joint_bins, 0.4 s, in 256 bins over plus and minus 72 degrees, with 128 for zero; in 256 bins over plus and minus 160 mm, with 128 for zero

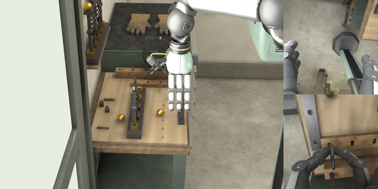R joints 72 71 -108 111 -55 -19 126, 396 -378 931, 7 1 -100, 100 -2 7, 4, tips 0 -11 145, 23 102 129, 0 11 146, -23 102 129. L joints 154 58 -142 127 -78 27 -123, 409 337 1269, 0 0 -100, 0 -100 0, 126, tips 0 76 145, 23 -74 147, 0 -74 147, -23 -74 147. Torso joints 924. Base. Camera 479 1578 2025, 3 -85 -52, -100 -3 -1

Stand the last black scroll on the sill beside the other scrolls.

134 131 133 135 116 130 134 1 128 140 121 128 125 131 128 109 117 128 123 132 128 128 128 128 128 128 128 255 128 128 128 128 128 128 128 128 128 128 128 128 128 128 128 128
